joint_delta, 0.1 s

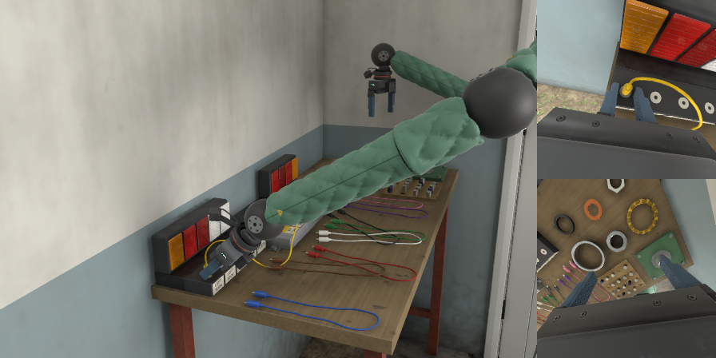R joints 50 5 -36 78 34 -116 38, 887 5 255, 0 0 -100, 0 -100 0, 110. L joints -4 77 -24 67 82 -14 8, 627 1013 53, 66 27 -71, 38 -92 0, 27. Torso joints 900. Camera -274 1626 604, 71 -64 -30, -67 -74 -3

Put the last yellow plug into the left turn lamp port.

R500501500501500499500500 L496503500503503501501505
